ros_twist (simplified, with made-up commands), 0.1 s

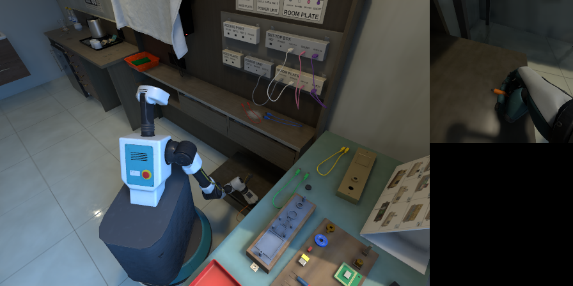R 376 -539 170, 32 -25 -91, -69 -73 -4, 0, tips 18 35 105, 19 57 108, 7 43 65, -10 41 57, -21 41 52. Base. Camera -597 -533 1643, 71 19 -68, 19 -98 -7

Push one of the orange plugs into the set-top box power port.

twist: {linear: {x: -0.010, y: 0.008, z: 0.095}, angular: {x: 0.00, y: 0.00, z: 0.00}}
gripper: {position: 0.000}
thumb: {thumb_x: -0.001, thumb_y: -0.010, thumb_z: 0.016}
index: {index_x: -0.007, index_y: 0.018, index_z: 0.008}
middle: {middle_x: 0.000, middle_y: 0.010, middle_z: -0.012}
ring: {ring_x: -0.005, ring_y: 0.009, ring_z: 0.002}
little: {little_x: 0.000, little_y: 0.000, little_z: 0.000}
cmd_vel: {linear: {x: 0.000, y: 0.000}, angular: {z: 0.00}}
